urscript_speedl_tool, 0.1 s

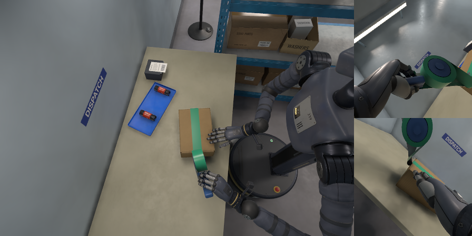R 199 1102 350, -27 96 -3, -96 -27 -8, 31, tips 55 104 74, 26 144 96, 3 155 100, -19 146 96, -40 123 85. L 55 926 132, -81 47 35, 28 83 -48, 16, tips 13 -29 124, 23 -58 124, 4 -61 125, -13 -55 121, -27 -59 109. Base. Camera 1164, -6 91 42, 100 7 0

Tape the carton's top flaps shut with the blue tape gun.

speedl(in_tool([0.000, 0.000, 0.000, 0.00, 0.00, 0.00]), a=5) # right
rq_move(213) # right
set_thumb([0.000, 0.000, 0.000]) # right
set_index([0.000, 0.000, 0.000]) # right
set_middle([0.010, -0.023, 0.019]) # right
set_ring([0.000, 0.000, 0.000]) # right
set_little([0.000, 0.000, 0.000]) # right
speedl(in_tool([0.008, 0.019, 0.012, 0.00, 0.00, 0.00]), a=5) # left
rq_move(253) # left
set_thumb([0.000, 0.000, 0.000]) # left
set_index([0.000, 0.000, 0.000]) # left
set_middle([0.000, 0.000, 0.000]) # left
set_ring([0.000, 0.000, 0.000]) # left
set_little([0.000, 0.000, 0.000]) # left
set_base([0.000, 0.000, 0.00])
